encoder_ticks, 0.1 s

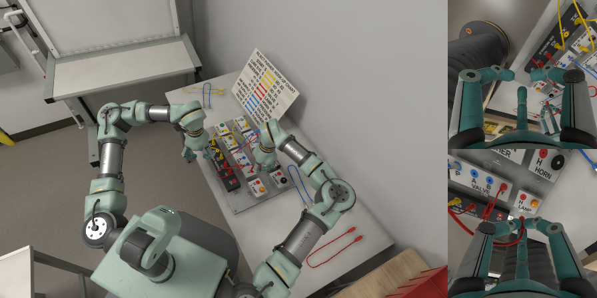R joints 100 25 -93 89 -115 110 -15, 528 -98 175, -2 2 -100, -73 -69 0, 6, tips 0 -11 144, 9 5 145, -10 6 145. L joints 103 35 -82 111 -117 122 58, 443 134 243, 3 -3 -100, 93 38 1, 29, tips 0 23 133, 19 -11 132, -19 -11 133. Torso joints 331. Base. Camera 0 -172 1044, 52 24 -82, 42 -91 0
3190,2328,985,3060,743,3297,1882,6,0,-11,144,9,5,145,-10,6,145,3223,2445,1120,3307,712,3439,2706,29,0,23,133,19,-11,132,-19,-11,133,331,0,0,2048

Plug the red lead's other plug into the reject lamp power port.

3130,2321,970,3061,693,3253,1869,20,0,9,131,-22,-9,119,19,-10,120,3248,2446,1095,3274,720,3461,2656,30,0,23,133,20,-12,132,-20,-11,133,330,0,0,2048
